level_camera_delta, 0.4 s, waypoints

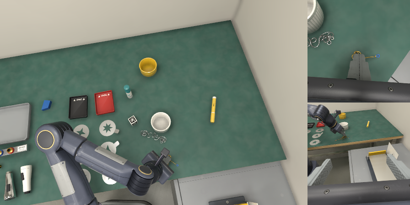R 144 635 -390, -3 36 93, 100 -4 4, 110. L 8 852 93, 38 85 37, 70 0 -72, 0. Camera 880, -5 93 37, 100 5 0

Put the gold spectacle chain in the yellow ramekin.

R500500500500500500500 L500341500502474499500
